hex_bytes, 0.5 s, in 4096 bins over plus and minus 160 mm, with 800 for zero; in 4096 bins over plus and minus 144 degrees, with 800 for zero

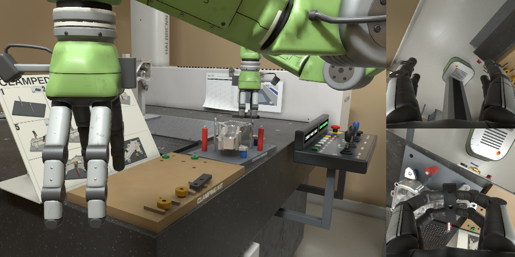R 172 178 1026, -1 100 0, -11 0 -99, 17, tips 19 -17 129, 18 16 129, -18 16 130, -18 -17 130. L -108 132 344, 0 100 0, -9 0 100, 126, tips 18 74 147, 18 -74 147, -18 -74 147, -18 74 147. Base. Camera 1157, 0 20 98, 100 -2 0

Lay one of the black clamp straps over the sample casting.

9175357E78007FF97BFBB8008008008008008008008008008008008007FD8047FE800800800000800800800800800800800800800800800800800800800
